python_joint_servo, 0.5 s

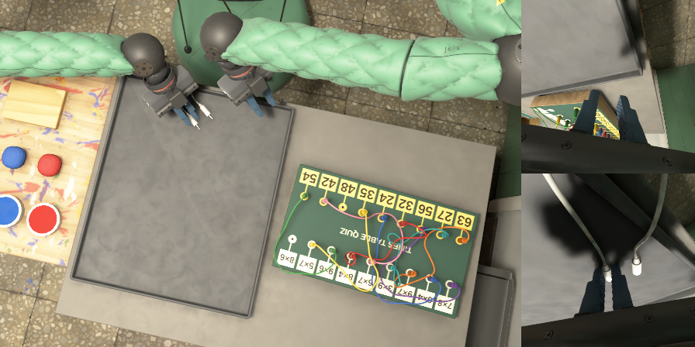R joints 89 51 -112 143 -139 61 -114, 526 -86 22, 41 34 -85, -65 76 0, 11. L joints 106 28 -113 140 -107 98 -27, 522 89 114, 39 36 -85, -67 74 0, 26. Torso joints 578. Base. Camera 801 86 1137, -13 0 -99, -1 100 0
right.servo_j([1.552, 0.889, -1.957, 2.500, -2.432, 1.060, -1.998])
right.gripper.move(0.011)
left.servo_j([1.856, 0.493, -1.975, 2.436, -1.871, 1.711, -0.471])
left.gripper.move(0.026)
torso.move(0.578)
base.move(0.000, 0.000, 0.000)

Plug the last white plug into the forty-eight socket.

right.servo_j([1.675, 0.862, -1.904, 2.519, -2.171, 1.199, -1.907])
right.gripper.move(0.000)
left.servo_j([1.857, 0.497, -1.974, 2.441, -1.879, 1.708, -0.466])
torso.move(0.576)
